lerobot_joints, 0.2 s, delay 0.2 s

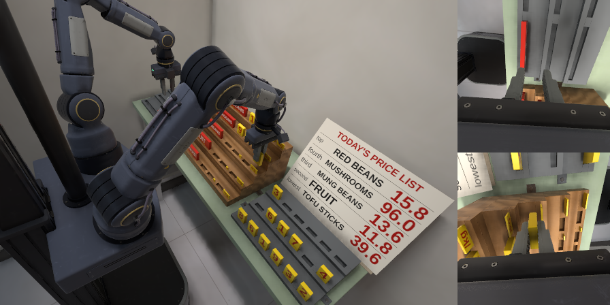R joints -10 36 -2 89 -22 60 -71, 513 -170 134, 0 -1 -100, -100 -1 0, 11. L joints 15 15 3 106 -24 58 -89, 409 330 156, 0 0 -100, 100 1 0, 27. Torso joints 541. Base. Camera 26 -630 737, 45 59 -67, 83 -55 8
{"right_j1.pos": -10.2, "right_j2.pos": 36.3, "right_j3.pos": -2.2, "right_j4.pos": 88.6, "right_j5.pos": -21.9, "right_j6.pos": 59.9, "right_j7.pos": -70.6, "right_grip.pos": 10, "left_j1.pos": 14.6, "left_j2.pos": 14.6, "left_j3.pos": 2.8, "left_j4.pos": 105.7, "left_j5.pos": -24.1, "left_j6.pos": 57.7, "left_j7.pos": -88.6, "left_grip.pos": 25, "t1.pos": 541.1, "forward.pos": 0.0, "left.pos": 0.0, "turn_left.pos": 0.0}

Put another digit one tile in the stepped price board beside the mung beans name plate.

{"right_j1.pos": -21.7, "right_j2.pos": 42.3, "right_j3.pos": -2.4, "right_j4.pos": 86.5, "right_j5.pos": -20.3, "right_j6.pos": 59.8, "right_j7.pos": -59.5, "right_grip.pos": 0, "left_j1.pos": 14.6, "left_j2.pos": 14.6, "left_j3.pos": 2.8, "left_j4.pos": 105.7, "left_j5.pos": -24.0, "left_j6.pos": 57.7, "left_j7.pos": -88.6, "left_grip.pos": 25, "t1.pos": 541.5, "forward.pos": 0.1, "left.pos": -0.1, "turn_left.pos": 0.0}
